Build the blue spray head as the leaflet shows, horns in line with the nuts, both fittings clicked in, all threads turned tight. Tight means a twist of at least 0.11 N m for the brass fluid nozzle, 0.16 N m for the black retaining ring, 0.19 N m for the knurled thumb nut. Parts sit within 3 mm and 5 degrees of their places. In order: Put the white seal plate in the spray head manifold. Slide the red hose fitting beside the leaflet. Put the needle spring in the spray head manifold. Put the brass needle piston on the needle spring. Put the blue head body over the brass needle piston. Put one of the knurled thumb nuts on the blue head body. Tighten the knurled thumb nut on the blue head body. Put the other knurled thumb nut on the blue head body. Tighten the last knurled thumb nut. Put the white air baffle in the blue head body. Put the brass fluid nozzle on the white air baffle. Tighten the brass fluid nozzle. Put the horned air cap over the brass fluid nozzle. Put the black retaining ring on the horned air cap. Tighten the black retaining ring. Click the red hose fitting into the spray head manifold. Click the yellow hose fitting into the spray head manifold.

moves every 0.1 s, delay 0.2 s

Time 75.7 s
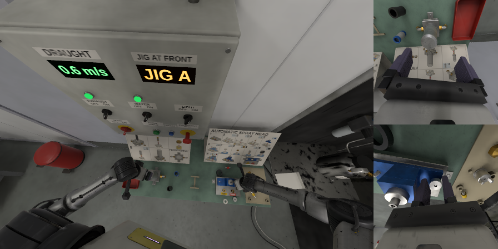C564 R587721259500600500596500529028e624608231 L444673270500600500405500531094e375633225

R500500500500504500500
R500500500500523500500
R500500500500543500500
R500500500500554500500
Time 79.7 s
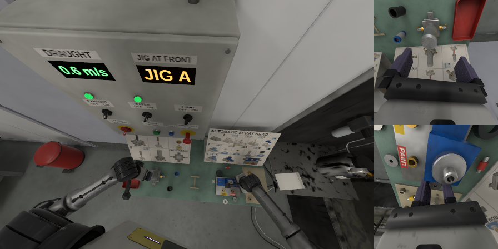C564 R583724252500600500458500591027e608637185 L440676263500600500405500532094e371636220

R499500500500444501500
R500500500500444500500
R501500500500444500500e510487516
R500500500500444500500
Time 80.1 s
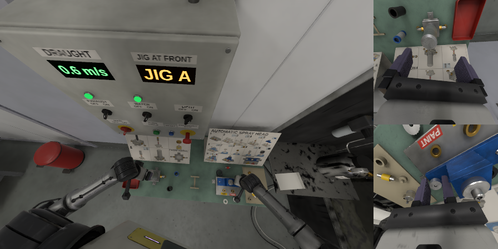C564 R587721259499600500405499531027e617629198 L444673269500600500405500531094e375633225

R500500500500444500500
R500500500500444500500
R500500500500444500500
R500500500500444500500
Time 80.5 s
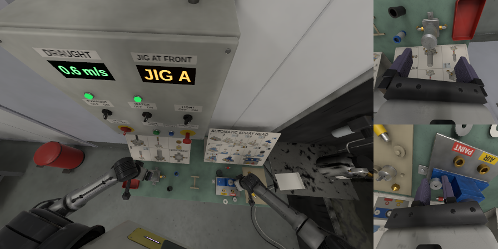C564 R587722259500600500412500452027e621625204 L444673270500600500405500531094e375633225

R500500500500444500500e506488517
R500500500500444500500
R500499501500444500500
R500499500500444500500
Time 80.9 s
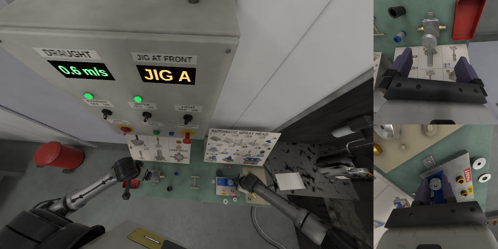C564 R587722258500600500475500403027e623620210 L444673269500600500405500531094e375633225

R500500500500443500500
R500500500500443500500
R500500501500444501500
R500500500500444501500e500487521
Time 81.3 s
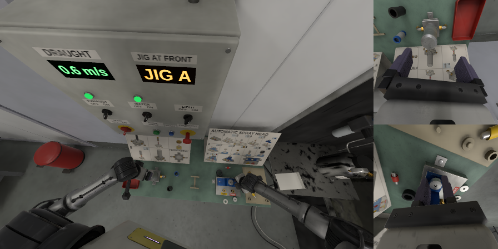C564 R587721258500600500553500416027e624616217 L444673269500600500405500531094e375633225

R500500500500444500500
R500500500500444500500
R500500500500448500500
R500500500500467500500
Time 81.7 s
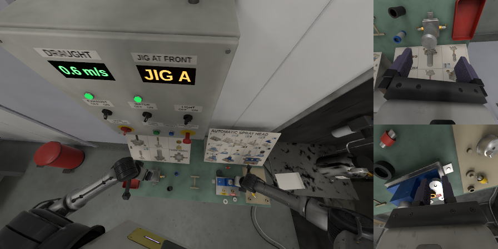C564 R583724251500600500598500481027e620614218 L440676263500600500405500532094e371636220

R500500500500487500500
R500500499
hold
R500499500500501500485
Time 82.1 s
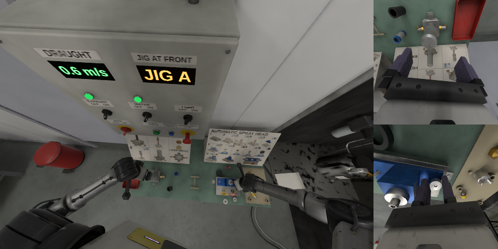C564 R583724251500600500595500531027e619611224 L440676263500600500405500532094e371636220

R500500501
hold
hold
hold
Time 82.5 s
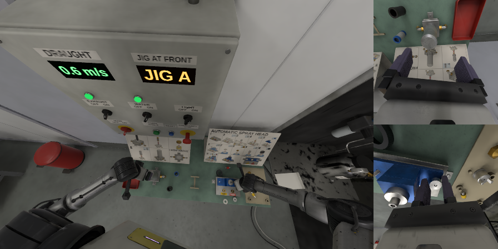C564 R583724251500600500595500530026e620611223 L440676263500600500405500532094e371636220

hold
R500500500500503500500
R500500500500522500500
R500500500500543500500
R500500500500554500500
